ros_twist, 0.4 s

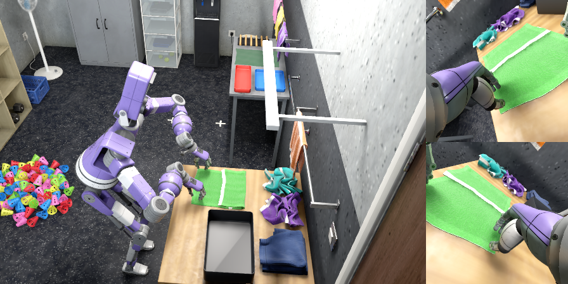R 427 -77 828, 0 0 -100, 100 -1 0, 29, tips 15 25 124, 21 69 125, 4 68 125, -13 69 121. L 435 137 828, 0 0 -100, -100 2 0, 29, tips 15 -25 124, 21 -69 126, 4 -68 125, -12 -69 121. Base. Camera 608 -1422 2391, -5 75 -66, 100 9 2

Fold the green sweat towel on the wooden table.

right_twist: {linear: {x: 0.003, y: 0.001, z: -0.015}, angular: {x: 0.00, y: 0.00, z: 0.00}}
right_gripper: {position: 0.029}
right_thumb: {thumb_x: 0.000, thumb_y: 0.000, thumb_z: 0.000}
right_index: {index_x: 0.000, index_y: 0.000, index_z: 0.000}
right_middle: {middle_x: 0.000, middle_y: 0.000, middle_z: 0.000}
right_ring: {ring_x: 0.000, ring_y: 0.000, ring_z: 0.000}
left_twist: {linear: {x: 0.000, y: 0.000, z: -0.015}, angular: {x: 0.00, y: 0.00, z: 0.00}}
left_gripper: {position: 0.029}
left_thumb: {thumb_x: 0.000, thumb_y: 0.000, thumb_z: 0.000}
left_index: {index_x: 0.000, index_y: 0.000, index_z: 0.000}
left_middle: {middle_x: 0.000, middle_y: 0.000, middle_z: 0.000}
left_ring: {ring_x: 0.000, ring_y: 0.000, ring_z: 0.000}
cmd_vel: {linear: {x: 0.000, y: 0.000}, angular: {z: 0.000}}
